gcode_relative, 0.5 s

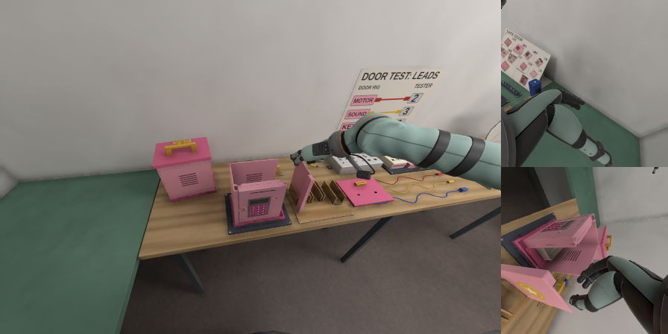R 531 -254 202, 56 -12 -82, 19 98 -2, 22, tips 13 22 105, 20 57 105, 5 57 106. L 363 440 411, 73 47 -50, 66 -67 33, 81, tips 13 10 103, 18 -89 104, 3 -89 105. Base. Head -10 32. Camera 171 -16 528, 73 -15 -67, -17 -98 3

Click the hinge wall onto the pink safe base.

T1 G91 G1 X7.5 Y-18.6 Z-33.6 A1.0 B0.0 C10.2 S22.4
T2 G91 G1 X0.2 Y-0.3 Z0.1
